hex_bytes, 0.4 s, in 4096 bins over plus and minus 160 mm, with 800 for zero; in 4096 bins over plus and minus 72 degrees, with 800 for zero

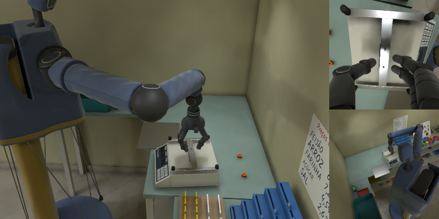R 127 902 1233, 1 100 0, -100 1 -5, 40, tips 0 -32 176, 15 30 178, -15 30 178. Base. Camera 1048, 0 49 87, 100 1 0

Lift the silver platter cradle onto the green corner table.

7F57FC951800800800BD8800800800800800800800800800800800800
